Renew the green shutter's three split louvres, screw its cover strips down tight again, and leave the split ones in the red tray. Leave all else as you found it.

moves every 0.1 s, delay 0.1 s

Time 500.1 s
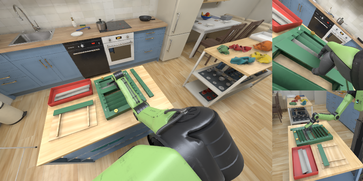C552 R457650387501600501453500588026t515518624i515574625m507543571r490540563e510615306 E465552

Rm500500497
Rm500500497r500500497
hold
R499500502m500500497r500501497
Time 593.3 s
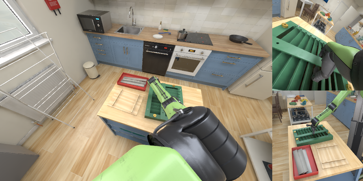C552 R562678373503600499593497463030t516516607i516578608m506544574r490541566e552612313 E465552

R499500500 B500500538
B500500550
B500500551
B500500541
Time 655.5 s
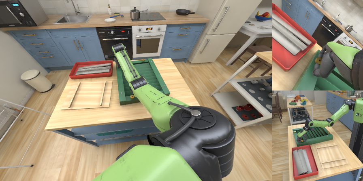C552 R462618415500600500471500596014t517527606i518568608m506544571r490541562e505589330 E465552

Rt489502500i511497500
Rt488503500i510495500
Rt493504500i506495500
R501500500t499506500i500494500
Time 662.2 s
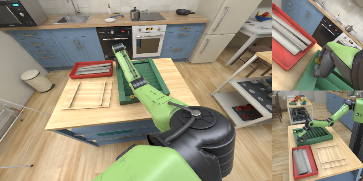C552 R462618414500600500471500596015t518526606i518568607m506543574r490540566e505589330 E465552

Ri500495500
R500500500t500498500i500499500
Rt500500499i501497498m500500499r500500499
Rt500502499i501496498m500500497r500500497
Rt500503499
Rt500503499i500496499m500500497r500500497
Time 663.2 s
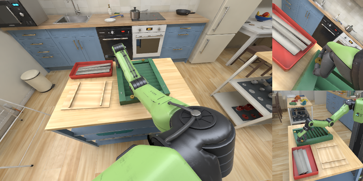C552 R462618415500600500471500596010t518529606i518564608m506543569r490540561e505589330 E465552

Ri501495498m500500497r500501498
hold
Rm500501498r500501499
hold
hold
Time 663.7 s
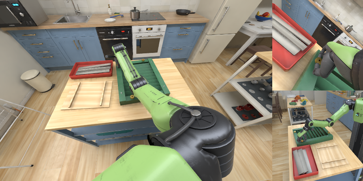C552 R462618415500600500471500596010t518530606i518564608m506544565r490542558e505589330 E465552

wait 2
Rt500503499i500497499m500500501r500500501
Rt500499500i500503500m500500502r500500502
Rt500497500i501505500m500500503r500499503
Rt496498500i504504500m500500503
Rt491500500i509500500r500500502
Rt488502500i512496500m500500502r500500502
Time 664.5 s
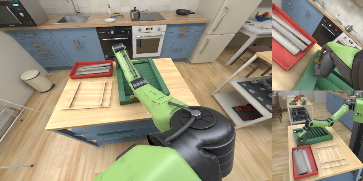C552 R462618415500600500471500596014t513528606i522569608m506544568r490541561e505589330 E465552

Rt489503500i509495500
Rt495504500i504495500m500500502
Rt501506499i498494499r500500501
Rt505508499i496493498
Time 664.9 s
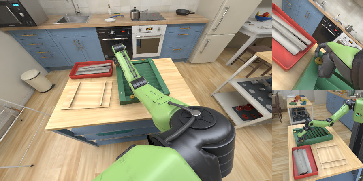C552 R462618415500600500471500596006t504532606i530562608m506544570r490541563e505589330 E465552

Rt506506499i496494498r500500501
Rt505504499m500500501
Rt505503499i496497499
Rt506503498i495498498
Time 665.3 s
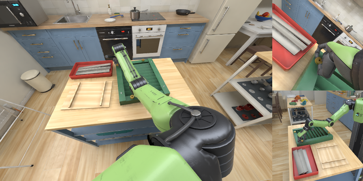C552 R462618415500600500471500596004t507533606i528560608m506544571r490541564e505589330 E465552

Rt508502498i495498498r500500501
Rt509502498i495497498
Rt509502498i495496498
Rt508503497i495495498
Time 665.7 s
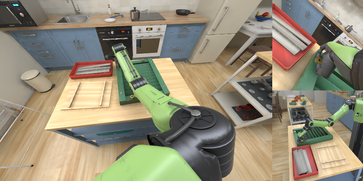C552 R462618415500600500471500596008t514532607i522565608m506544571r490541564e505589330 E465552

hold
Rt503498499i498500500
Rt502497499i499503499
Rt502497499i499504499
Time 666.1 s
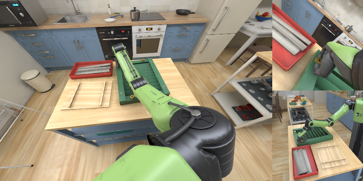C552 R462618415500600500471500596011t518529606i518566608m506544571r490541565e505589330 E465552

Rt499498499i501503499
Rt493499500i507501500
Rt487501500i511498500
R501500500t486503500i512495500
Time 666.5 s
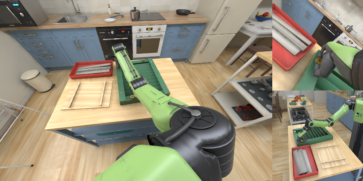C552 R462618415500600500471500596014t512527606i524568608m506544571r490541565e505589330 E465552

Rt492504500i507495500
Rt499506500i501494500
Rt504507500i497493499
Rt505507499i496493498
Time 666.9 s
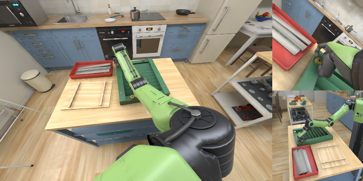C552 R462618415500600500471500596005t505533606i529561607m506544571r490541565e505589330 E465552

R499500500t505504499
Ri496497498
Rt505503498i495498498
Rt507503498i495498498
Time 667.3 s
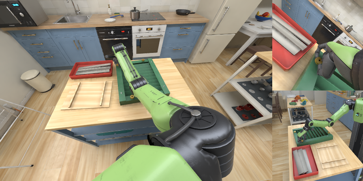C552 R462618415500600500471500596005t507534606i527561608m506544571r490541565e505589330 E465552

Rt508502498i494497498
Rt509502498i495497498
Rt509502498i495496498
Rt507503497
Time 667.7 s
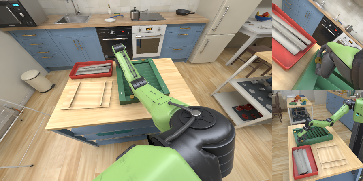C552 R462618415500600500471500596008t515532607i520565608m506544571r490541565e505589330 E465552

Rt505504497i498494498
Rt503498499i499501500
Rt502496499i499504500
Rt500497500
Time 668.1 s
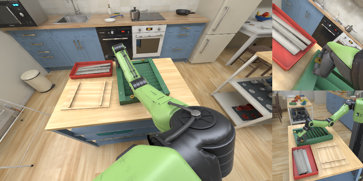C552 R462618415500600500471500596012t519529606i518566608m506544571r490541565e505589330 E465552

Rt495498500i504502500
Rt489501500i509499499
Rt486503500i512496500
R501499500t489504500i509495500
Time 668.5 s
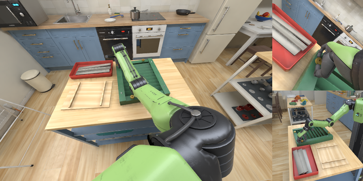C552 R462618415500600500471500596013t509528606i526567608m506544571r490541565e505589330 E465552

Rt496505500i504494500
Rt502506499i498493498
Rt505507499i496493498
Rt505505499
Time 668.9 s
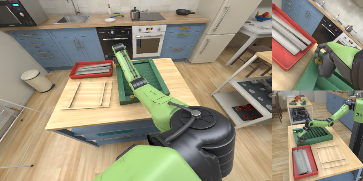C552 R462618415500600500471500596004t506534606i529560607m506544571r490541565e505589330 E465552

R499500500t505504499i497497499
Rt505503498i496497498
Rt506502498i495498498
Rt508502498i495498498
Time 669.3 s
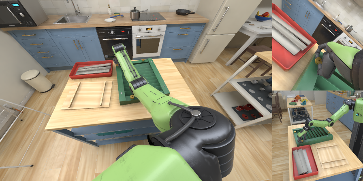C552 R462617415500600500471500596005t508534606i526562608m506544571r490541565e505589330 E465552

Rt509502498i494497498
Rt509502498i495496498
Rt508503497i496495498
hold
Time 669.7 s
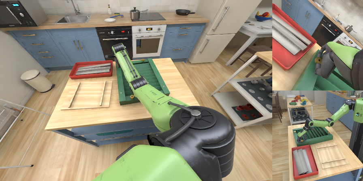C552 R462617415500600500471500596009t516531607i519565608m506544571r490541565e505589330 E465552

Rt503498499i498500500
Rt503497499i499503500
Rt502497500i499504500
Rt497498500i502503500
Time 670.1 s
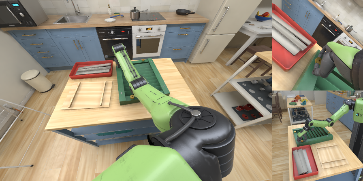C552 R462618415500600500471500596013t520528606i517567608m506544571r490541565e505589330 E465552

Rt491500500i507500500
Rt487502500i512497500
R501500500t487503500i511495500
Rt493504500i506495499
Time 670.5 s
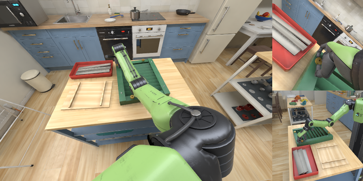C552 R462618415500600500471500596011t507529606i529566608m506544571r490541565e505589330 E465552

Rt499506499i500494498
Rt504507499i496493498
Rt506506499i496494499
R499500500t505504499
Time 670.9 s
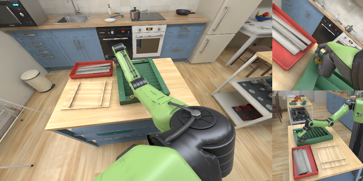C552 R462618415500600500471500596004t506534606i528560607m506544571r490541565e505589330 E465552

R499500500t505503499i497497499
Rt506503498i496497498
Rt508502498i495498498
Rt508502498i494498498
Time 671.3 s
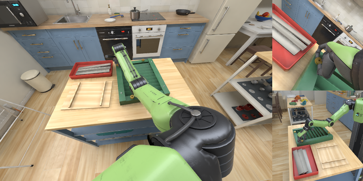C552 R462617415500600500471500596005t509533607i526562608m506544571r490541565e505589330 E465552

Rt509502498i494497498
Rt508503497i495495498
Rt507503497
Rt504498499i498499500
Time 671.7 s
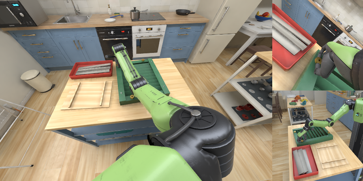C552 R462618415500600500471500596009t517531607i518565608m506544571r490541565e505589330 E465552

Rt503498499i499502500
Rt502497499i499504499
Rt499498499i500504499
Rt494499500i506502500
